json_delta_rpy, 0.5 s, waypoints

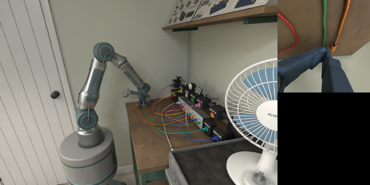R 415 294 28, -3 67 -74, -94 23 24, 0. Base. Camera 268 -860 568, 11 93 -35, 99 -14 -7

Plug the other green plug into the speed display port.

{"arm": {"position": {"x": 22.7, "y": -1.6, "z": 4.7}, "rotation": {"roll": -0.5, "pitch": 0.3, "yaw": 0.2}}}
